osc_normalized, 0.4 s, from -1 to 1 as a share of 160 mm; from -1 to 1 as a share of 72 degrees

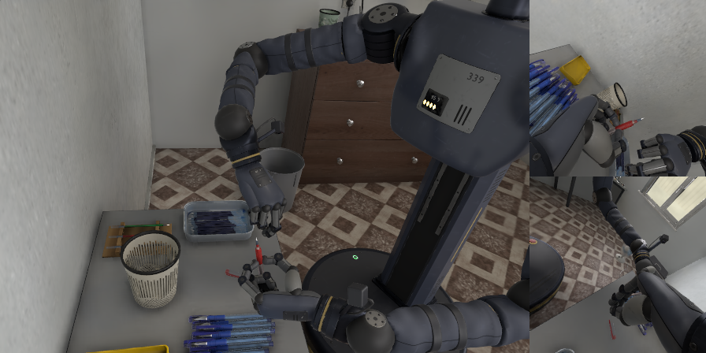R 449 -109 734, 0 6 -100, -4 100 6, 0, tips 15 40 124, 24 51 126, 6 55 125, -10 42 59, -22 40 54. L 528 -34 755, -17 -98 9, -96 18 22, 0, tips 18 -35 106, 19 -55 108, 6 -44 64, -10 -42 58, -21 -41 52. Camera 827 316 1263, -52 -63 -58, -81 58 10

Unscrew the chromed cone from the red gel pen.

[-0.042, -0.050, -0.267, -0.031, 0.017, -0.324, 1.00, 0.000, 0.000, 0.000, 0.000, 0.000, 0.000, 0.000, 0.000, 0.000, 0.000, 0.000, 0.000, 0.000, 0.000, 0.000, 0.033, 0.035, -0.003, 0.001, 0.048, -0.017, 0.99, 0.000, 0.000, 0.000, 0.000, 0.000, 0.000, 0.000, 0.000, 0.000, 0.000, 0.000, 0.000, 0.000, 0.000, 0.000]
